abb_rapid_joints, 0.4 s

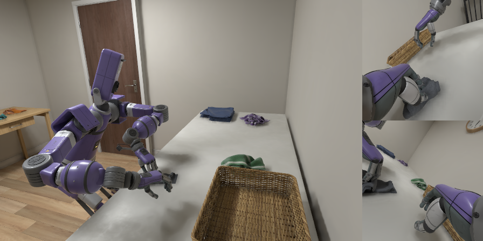R joints 71 78 -39 92 129 -43 -59, 557 -343 853, 29 29 -91, 64 64 41, 36, tips 15 21 125, 21 72 125, 4 73 125, -13 73 121. L joints 122 2 -100 113 38 -81 93, 430 -168 808, 11 -5 -99, -89 44 -12, 5, tips 15 -38 124, 20 -59 126, 5 -58 125, -13 -54 122. Torso joints 289. Base. Camera 838 -1069 1393, -23 93 -30, 97 23 -5
T_ROB_R: MoveAbsJ [71.2,78.3,-39.3,91.8,129.1,-43.2,-58.8], vmax, fine, tool0;
T_ROB_R: g_MoveTo 36.5;
T_ROB_R: Set_thumb [15.1,21.0,124.5];
T_ROB_R: Set_index [21.1,72.4,125.3];
T_ROB_R: Set_middle [4.0,72.6,125.1];
T_ROB_R: Set_ring [-12.5,72.8,121.5];
T_ROB_L: MoveAbsJ [121.9,2.2,-100.3,113.4,38.3,-81.2,92.7], vmax, fine, tool0;
T_ROB_L: g_MoveTo 5.2;
T_ROB_L: Set_thumb [15.2,-38.4,123.8];
T_ROB_L: Set_index [19.8,-59.1,125.9];
T_ROB_L: Set_middle [4.6,-58.1,124.7];
T_ROB_L: Set_ring [-13.0,-54.0,122.0];
Set_torso [288.9];
Set_base [0.0,0.0,0.0];

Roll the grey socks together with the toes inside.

T_ROB_R: g_MoveTo 36.9;
T_ROB_R: Set_thumb [15.0,21.1,124.5];
T_ROB_R: Set_ring [-12.7,72.5,121.9];
T_ROB_L: MoveAbsJ [121.3,1.9,-100.0,116.5,38.7,-84.2,94.6], vmax, fine, tool0;
T_ROB_L: g_MoveTo 0.0;
T_ROB_L: Set_thumb [20.2,-75.8,102.3];
T_ROB_L: Set_index [19.8,-33.7,113.8];
T_ROB_L: Set_middle [5.0,-46.4,119.5];
T_ROB_L: Set_ring [-12.7,-52.0,121.3];
Set_base [-0.1,-0.2,0.0];
